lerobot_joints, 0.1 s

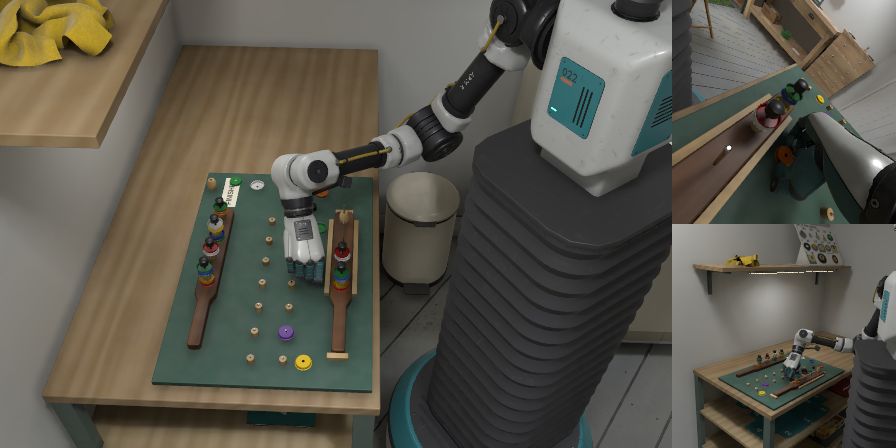R joints 7 21 94 56 -86 -67, 408 -252 7, 0 1 -100, 33 94 1, 15, tips 17 24 106, 17 65 107, 7 43 74, -10 40 66, -21 39 59. Torso joints 441. Base. Camera 837 521 1048, -37 -60 -71, -85 53 0
{"j1.pos": 6.7, "j2.pos": 21.2, "j3.pos": 94.0, "j4.pos": 56.0, "j5.pos": -85.8, "j6.pos": -67.1, "grip.pos": 16, "thumb_x.pos": 16.6, "thumb_y.pos": 24.1, "thumb_z.pos": 106.4, "index_x.pos": 17.5, "index_y.pos": 65.5, "index_z.pos": 107.3, "middle_x.pos": 6.6, "middle_y.pos": 43.5, "middle_z.pos": 73.7, "ring_x.pos": -9.7, "ring_y.pos": 40.5, "ring_z.pos": 65.8, "little_x.pos": -21.4, "little_y.pos": 39.0, "little_z.pos": 59.2, "t1.pos": 440.6, "forward.pos": 0.0, "left.pos": 0.0, "turn_left.pos": 0.0}

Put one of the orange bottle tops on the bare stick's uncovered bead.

{"j1.pos": 6.6, "j2.pos": 21.2, "j3.pos": 93.8, "j4.pos": 56.1, "j5.pos": -85.7, "j6.pos": -67.2, "grip.pos": 0, "thumb_x.pos": 17.6, "thumb_y.pos": 28.1, "thumb_z.pos": 104.9, "index_x.pos": 18.4, "index_y.pos": 62.3, "index_z.pos": 105.9, "middle_x.pos": 6.6, "middle_y.pos": 43.5, "middle_z.pos": 70.9, "ring_x.pos": -9.7, "ring_y.pos": 40.5, "ring_z.pos": 63.0, "little_x.pos": -20.6, "little_y.pos": 39.0, "little_z.pos": 56.3, "t1.pos": 440.5, "forward.pos": 0.0, "left.pos": 0.0, "turn_left.pos": 0.0}
